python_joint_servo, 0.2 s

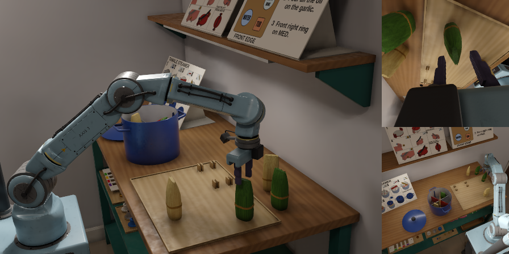R joints 22 44 -2 63 -23 86 11, 641 -243 144, 0 1 -100, -86 -50 0, 43. Torso joints 482. Camera 129 -1221 706, 31 88 -35, 93 -35 -5
arm.servo_j([0.384, 0.772, -0.028, 1.108, -0.409, 1.505, 0.193])
arm.gripper.move(0.043)
torso.move(0.482)

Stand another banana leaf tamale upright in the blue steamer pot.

arm.servo_j([0.387, 0.783, -0.025, 1.169, -0.375, 1.412, 0.225])
